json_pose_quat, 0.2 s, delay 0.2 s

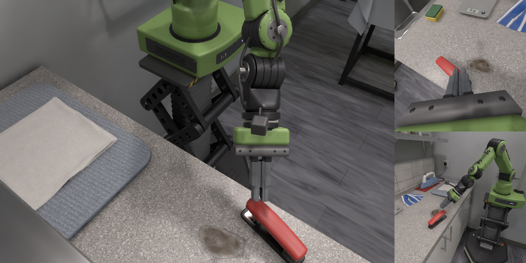R 456 -374 102, 41 -57 -71, -81 -59 0, 5. Camera 569 -705 656, -40 52 -75, 80 60 -1
{"arm": {"position": [0.456, -0.374, 0.102], "rotation": [0.173, 0.825, -0.419, 0.337], "gripper": 0.005}}

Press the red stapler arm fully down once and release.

{"arm": {"position": [0.432, -0.339, 0.154], "gripper": 0.066}}
